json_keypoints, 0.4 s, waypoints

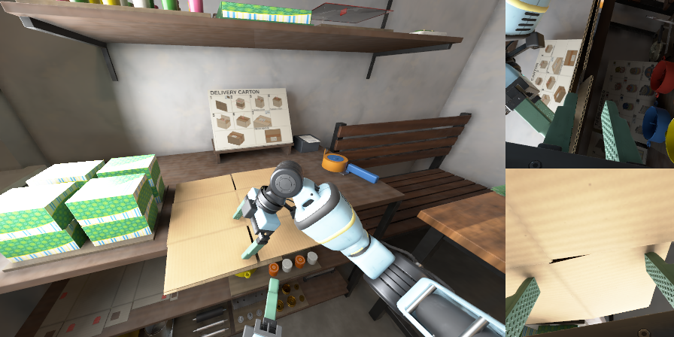R 560 -78 24, 13 50 -85, -99 -1 -15, 110. L 428 -122 -22, 87 -49 9, 8 -5 -100, 27. Base. Head -15 29. Camera 245 -24 405, 84 -23 -49, -26 -97 0
{"right": {"points": [545.0, -138.0, 126.2, 624.2, -76.9, 33.5, 495.8, -78.1, 13.9]}, "left": {"points": [323.4, -64.0, -32.8, 429.4, -123.5, -45.4, 425.7, -121.4, 1.4]}, "base": [0.0, 0.0, 0.000], "head": [-0.264, 0.509]}

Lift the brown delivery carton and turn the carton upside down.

{"right": {"points": [546.0, -136.7, 119.1, 623.8, -76.4, 24.6, 495.0, -77.8, 7.1]}, "left": {"points": [359.3, -73.1, -33.2, 465.3, -132.7, -45.9, 461.8, -130.5, 0.9]}, "base": [-0.1, 0.1, 0.000]}
